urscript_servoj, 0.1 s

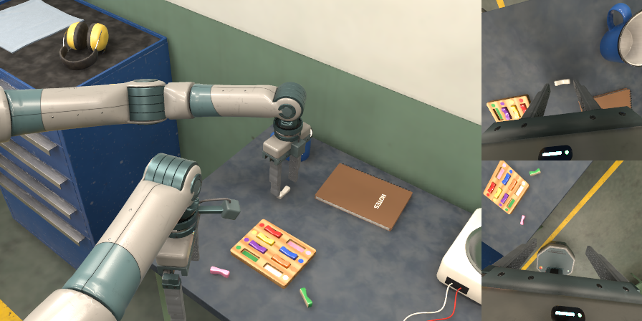R joints 104 15 -92 91 -77 91 -105, 603 -2 1071, 0 0 -100, 0 -100 0, 128. L joints 72 36 -55 49 63 -98 150, 763 457 891, 0 -1 -100, 60 80 -1, 61. Torso joints 703. Camera 768 -564 1889, -8 74 -67, 99 10 -1
servoj([1.8143, 0.2653, -1.6140, 1.5808, -1.3394, 1.5895, -1.8289]) # right
rq_move(0) # right
servoj([1.2557, 0.6212, -0.9568, 0.8513, 1.0992, -1.7040, 2.6218]) # left
rq_move(134) # left
set_torso([0.703])

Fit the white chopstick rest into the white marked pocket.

servoj([1.2529, 0.6228, -0.9549, 0.8497, 1.0934, -1.6999, 2.6395]) # left
